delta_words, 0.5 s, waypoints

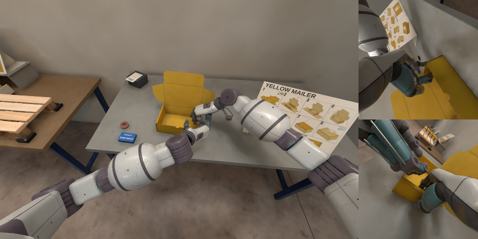R 123 655 541, -4 100 9, -98 -6 20, 9, tips 21 46 151, 31 75 153, 6 76 153. L 72 564 466, -19 35 92, -98 -14 -15, 39, tips 21 -28 153, 29 -88 155, 5 -88 154. Base. Head 3 49. Camera 1497, 0 76 65, 100 0 0

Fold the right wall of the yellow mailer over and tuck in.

R down 2 tipaway 0 close 9t503520492i499481492m500491496 L right 8 down 12 away 1 ccw 1 open 1t500499500i500501500m500500500 B500500500
